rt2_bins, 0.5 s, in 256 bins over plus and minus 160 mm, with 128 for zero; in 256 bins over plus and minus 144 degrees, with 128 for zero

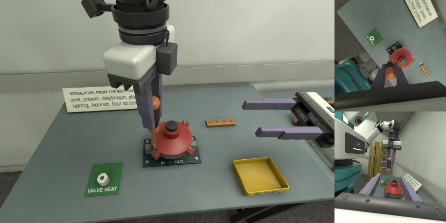R 374 -201 240, 0 100 0, 100 0 0, 70. L 366 31 250, 0 0 -100, 93 -36 0, 29. Base. Head 0 46. Camera 150 0 489, 70 0 -72, 0 -100 0

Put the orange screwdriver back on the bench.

0 128 128 128 128 128 128 116 128 128 138 128 128 128 255 128 128 128 128 128
